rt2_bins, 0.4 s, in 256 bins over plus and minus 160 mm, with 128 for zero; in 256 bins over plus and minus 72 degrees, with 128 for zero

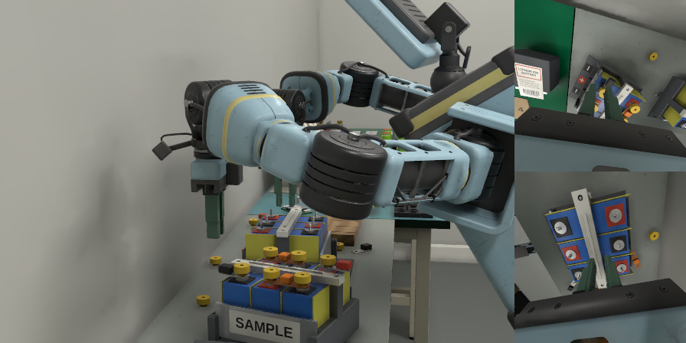R 477 1 160, 0 0 -100, 98 20 0, 17. L 455 404 203, 0 0 -100, 18 -98 0, 16. Base. Camera -34 1432 511, 37 -91 -18, -93 -37 -2

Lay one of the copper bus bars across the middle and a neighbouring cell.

0 184 93 131 128 128 143 168 128 128 128 128 128 128 218 128 128 128
